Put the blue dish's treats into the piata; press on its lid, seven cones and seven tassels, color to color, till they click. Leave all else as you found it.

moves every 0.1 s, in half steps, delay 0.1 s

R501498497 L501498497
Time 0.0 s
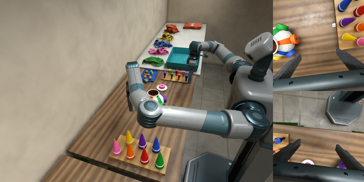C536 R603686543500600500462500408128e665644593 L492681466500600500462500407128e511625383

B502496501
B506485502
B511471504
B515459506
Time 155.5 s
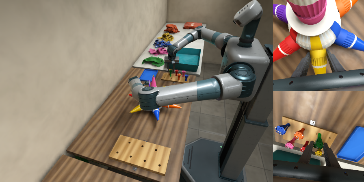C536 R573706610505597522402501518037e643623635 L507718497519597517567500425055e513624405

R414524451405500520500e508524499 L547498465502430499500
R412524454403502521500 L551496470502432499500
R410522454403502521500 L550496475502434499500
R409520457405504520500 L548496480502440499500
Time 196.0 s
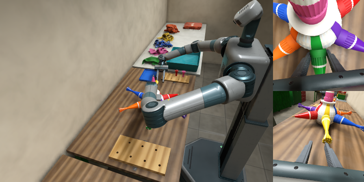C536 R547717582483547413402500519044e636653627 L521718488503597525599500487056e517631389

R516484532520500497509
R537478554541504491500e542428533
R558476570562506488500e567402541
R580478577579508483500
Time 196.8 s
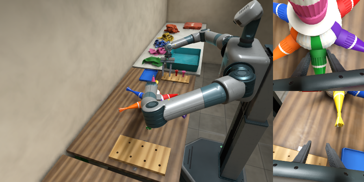C536 R567711602492594466403501525053e654628636 L521718488503597525599500487056e517631389

R600472578593510474500
R600472580594510471500
R598474581592512472500
R587494579580510474500e465506498
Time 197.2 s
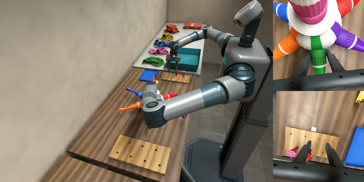C536 R581708613504599511405501530053e657624636 L521718488503597525599500487056e517631389

R575518575563508479495
R555538561539504485500
R535544542
R518534525
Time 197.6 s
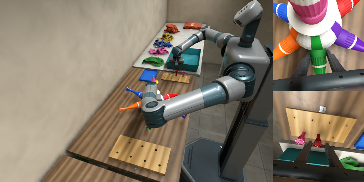C536 R593711624515589542406500534048e653626636 L521718488503597525599500487056e517631389

R509524514
hold
hold
hold
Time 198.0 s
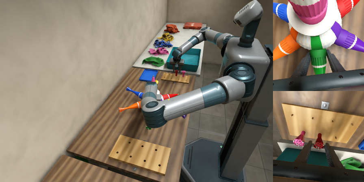C536 R594715627516588544406500534048e654628636 L521718488503597525599500487056e517631389

hold
R502498499500500500495
hold
R502498499500500500495
R500498500500500500495
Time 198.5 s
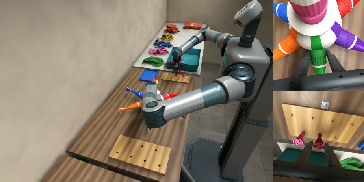C536 R594715627516588544406500534041e654628636 L521718488503597525599500487056e517631389

R500498500500500500495
R500498500500500500495
hold
hold
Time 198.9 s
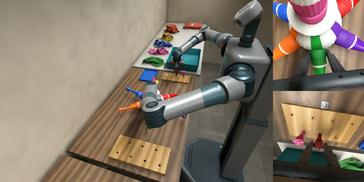C536 R594715627516588544406500534037e654628636 L521718488503597525599500487056e517631389

R502494499 L504498505
R501474497 L508498505502494499500
R501450497 L517498504502486499500
R493440492494500502500 L529498504502470499500
R479444484483498506500 L539498502502456499500
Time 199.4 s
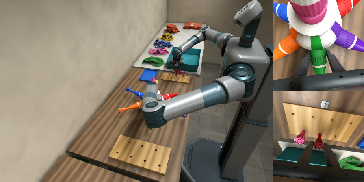C536 R594711627516589544406500534037e655626636 L522718488502597525600500491056e517632389

R449468466460496513500 L548498503502444499500
R418492447436492522500 L553498504502436499500e501528519
R394512433418490526500 L555498509502434499500e499530537
R380522425409490530500 L556498513500432500500
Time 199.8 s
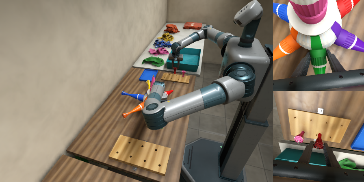C536 R585706621509597521405502531037e657623636 L529718489493597525597501524056e518637391

R377526422405490531500 L554498520499432498500
R375524423405490531500 L551498524501432497500
R376520425405492531500 L547498527502436499500
R378518424404492529500e406576477 L542498527502440499500
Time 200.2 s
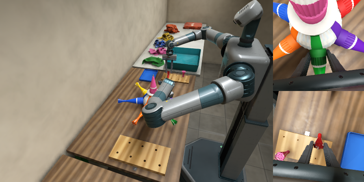C536 R568710610496597475403503525037e653627636 L537718492485597521583501556056e517642399

R382516424407492526500 L534498522502454499500
R389514426410494523500 L525498514502468499500
R407512422426494519500 L515498507501482497500
R428512416444496515500
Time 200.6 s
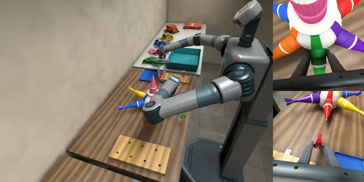C536 R546714597487564424402501518037e632645628 L543718496479596516562501578056e518649411

R454508428467498508500
R476504447
R491498471
R499498485498500501500
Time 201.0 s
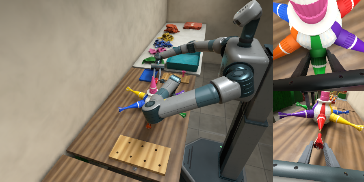C536 R538716586485547413401500517037e625652624 L543718497479597515560501580056e518649412

L506498498502500499500
hold
hold
hold
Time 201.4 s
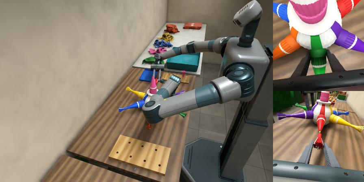C536 R538716585485547413401500517038e625653623 L543718497479597515560501580056e518649412

hold
R503496497
hold
R502496495
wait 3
R500496496
R499496492
R499496485
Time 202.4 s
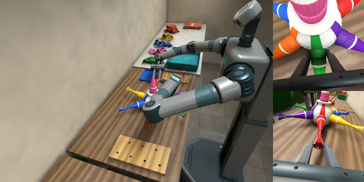C536 R538716585485547413401500517038e625653623 L543718497479597515560501580056e518649412

R499496481
R498496477
R497498475
R499498481
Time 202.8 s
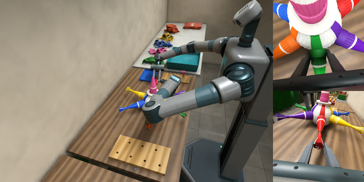C536 R538715582485547413401500517038e625653623 L543718497479597515560501580056e518649412

hold
hold
hold
R500496489
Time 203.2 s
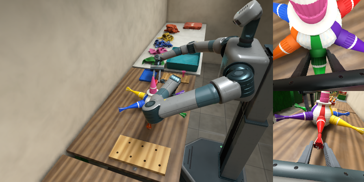C536 R537716581485547413401500517038e626653623 L543718497479597515560501580056e518649412

R499496485500500500510
R499496485500500500507
R500498489
hold
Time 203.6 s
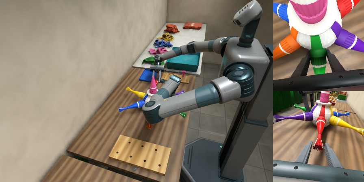C536 R537715579485547413401500517045e626653623 L543718497479597515560501580056e518649412

R503498501
R507500525
R516504548
R535504538
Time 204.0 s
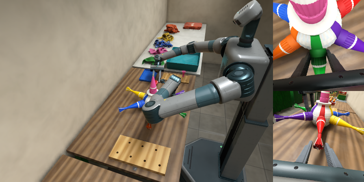C536 R538716583485547413401500517045e625653623 L543718497479597515560501580056e518649412

R551502511
R546498485
R526496471e516494509
R506496466
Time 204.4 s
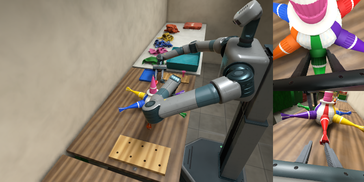C536 R544717583485547413401500517045e632652626 L543718497478597515560501580056e518650412

R498496465
R496496461
R495496457
R495498463
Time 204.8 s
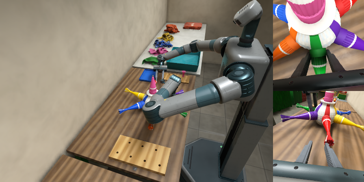C536 R544717580484547413402500518045e633652626 L543718496479597514558501581056e518650411

R497498474 L501498504
R504498499
R508498521
R508498522
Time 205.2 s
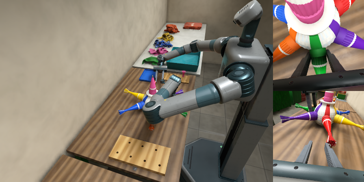C536 R544716580484547413402500518045e633652626 L543718496479597514559501581055e518650411

R505498519
R503498509500498500500
hold
hold
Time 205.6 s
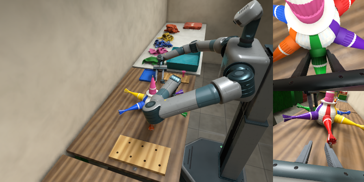C536 R544716582485547413401500517045e632652626 L543718496479597514559501581055e518650411

hold
hold
hold
R500498500
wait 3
L501498497500500500500
hold
hold
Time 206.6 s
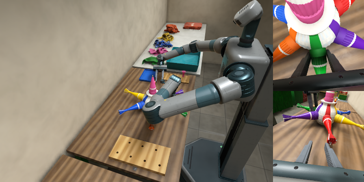C536 R544717583485547413401500517045e632652626 L543718496479597514559501581055e518650411

hold
R509490514508502499500 L502498499500500500516
R520482531518504497508 L502496499
R544478550538510492500 L504484499502504499500
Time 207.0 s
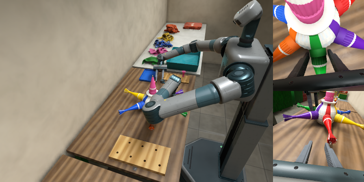C536 R545716585485550415402500518047e634650627 L543718496479597514558501581071e518650412

R571478559557516487500 L506470498
R595478561572522482500 L507448495502506499500
R612480559582528478500 L508430488
R622480557586530472500 L499420468500516500500
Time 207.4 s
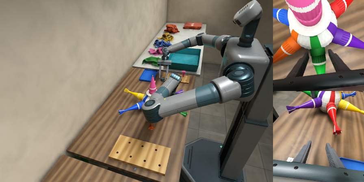C536 R559713595483579441404501528053e652634635 L544711496480597516561500579071e517646411

R630478556588532467500 L485422442497530499500
R632476557589532463500 L466432410497548499500e501422370
R636472560587534459500 L453444385497564497500e518416331
R639470564586534455500 L445452369497572497500
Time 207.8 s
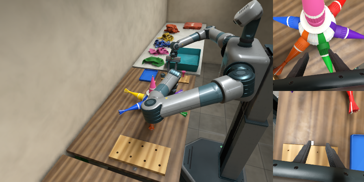C536 R578710603493598482410501543053e662625636 L541700486483597518574501567071e516637401

R643468564584534450500 L441456364494578496500
R634486563574530451500 L441456364495578498500
R619510562560526456495 L439458365495580498500
R592532551542518469500 L438458363495580498500
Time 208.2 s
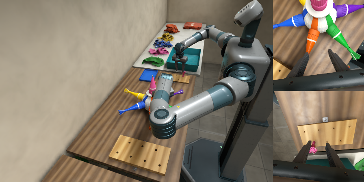C536 R600707613518595524420500560052e662624636 L531693464493598520596500530071e524625370

R561544537 L438458363494580500500
R536540523 L448462377494572500500e565466410
R520530514502500495500 L458468398496558501500
R511516507e496502500 L472480431498540501500
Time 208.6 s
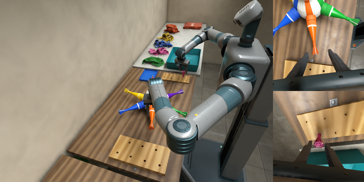C536 R610714620530589536424499565048e660627636 L521686441503598518599500483071e539618346

Re494498500 L486490463498522501500
R501502502 L494496485
hold
hold
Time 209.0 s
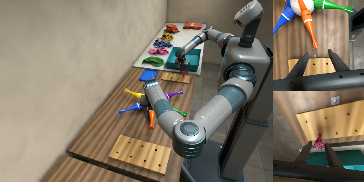C536 R611715620530588536423500564048e660627636 L519685436505598517597500474071e541617343

hold
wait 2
L503498501
hold
hold
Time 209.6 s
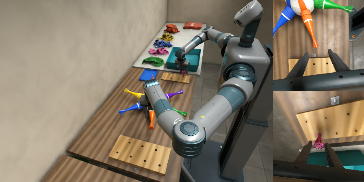C536 R611715620530588536423500564048e660627636 L519685436505598517597500474071e541617343

hold
R502498499500500500495
L502500499
R502498499500500500495
hold
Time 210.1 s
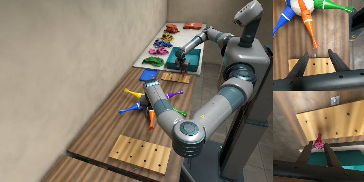C536 R611715620530588536423500564039e660627636 L519685436504598517597500474071e541617344

R502498499500500500496
R502480499
R501456497
R498436494
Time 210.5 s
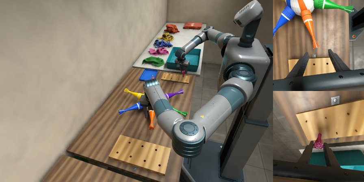C536 R611714621530588536423500564037e661626636 L519685436505598517597500474071e541617344

R493426488500496500500
R475420467500486500500
R452416439502474499500
R429414413502464499500e394478497
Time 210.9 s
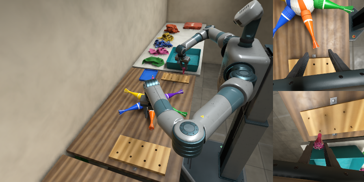C536 R608702617528589537421500561037e658623636 L519685436504598517597500474071e541617344

R417418398502458499500e364450491
R413420392500454500500e347416478 Le497502503
R412420390500454500500e339386462
R412422390500454500500e342362448
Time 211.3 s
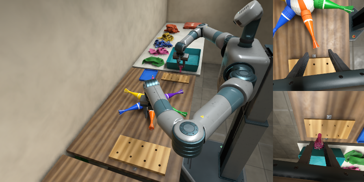C536 R594689601518588543408500540037e634612633 L518685436505598517597500474071e541617344

R412422390499454498500e348362431
R414422389499454498500e363384423
R413422387499454498500e375402416 L502498499
R411424388500454500500e389400409
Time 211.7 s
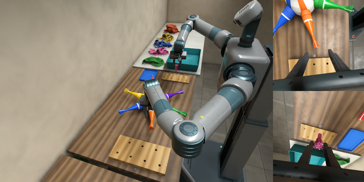C536 R581678585508588546402500518037e616596625 L518685436505598517597500474071e541617344

R411426386500452500500e400406405
R411424386500452500500e414420406
R411424386498452501500e426436410
R411424386498454501500e434446414
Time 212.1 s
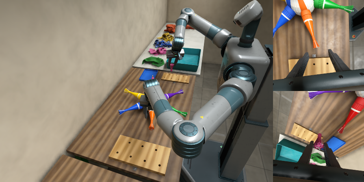C536 R566665566496588547400501490037e598580609 L518685436505598517597500474071e541617344

R411424386498454501500e438452414
R410426384500452500500e443458415
R410424384500452500500e450460416
R412426383500452500500e456462416
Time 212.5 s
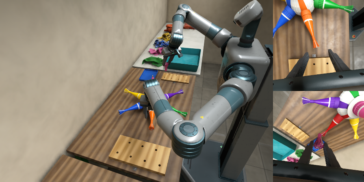C536 R550653547484588544407501464037e587571595 L518685436505598517597500474071e541617344

R412424385498452501500
R412426385499452503500
R412428385499452503500
R423454396499458503500
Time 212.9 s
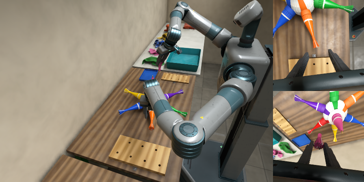C536 R533639525472588537422501438037e579564577 L518685436505598517597500474071e541617344

R436486415501466502500
R460512444500478500500
R479520474
R495516491498494501500
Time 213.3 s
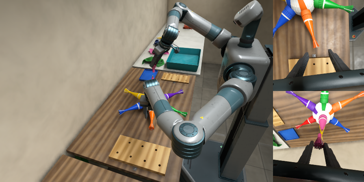C536 R523636512466588532434502425037e574566570 L518685436505598517597500474071e541617344

hold
hold
hold
hold
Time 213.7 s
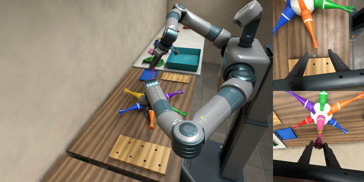C536 R523638511465588531436501423037e573567570 L518685436505598517597500474071e541617344

R503500501501500502497
R503500503
R504504505
R505508507
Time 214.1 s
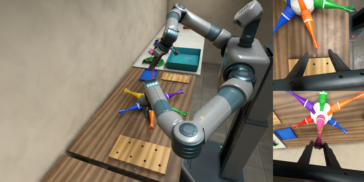C536 R522638511464588531436501423037e573567570 L518685436505598517597500474071e541617344

R505514507
R504520505
R503520503
R503518501
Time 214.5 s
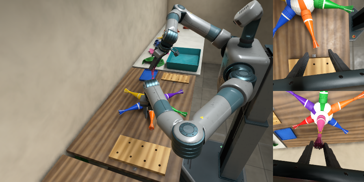C536 R523641512464588531436501423037e573568571 L518685436505598517597500474071e541617344

hold
R503506501
hold
hold
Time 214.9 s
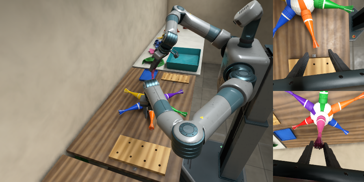C536 R523643512464588531436501423037e572569571 L518685436505598517597500474071e541617344

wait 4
R505498502
hold
hold
hold
R503506501
R503512501500500500507
